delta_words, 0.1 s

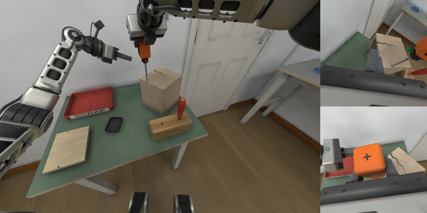R -69 124 469, -29 63 72, 92 -1 38, 42. L -151 207 528, 72 49 49, 63 -16 -76, 0. Base. Head 3 46. Camera 476, 0 72 70, 100 0 0

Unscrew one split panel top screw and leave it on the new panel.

R down 13 tipnear 2 tipright 1 close 10 L down 1 away 1 tipaway 0 B500500500
